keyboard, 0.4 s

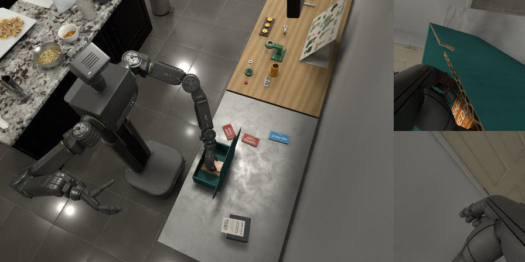R -369 926 205, 92 20 33, 31 15 -94, 81, tips 13 -10 103, 18 89 104, 3 90 105, -11 90 102, -24 88 86. L -30 1493 495, 43 87 -26, 45 4 89, 51, tips 12 -7 104, 18 -70 106, 4 -71 105, -10 -65 102, -23 -67 92. Base. Camera 1549, -8 90 43, 100 9 0

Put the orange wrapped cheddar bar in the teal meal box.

L> f5 x1 thumb -1 13 0 index 0 -8 0 middle 0 -6 1
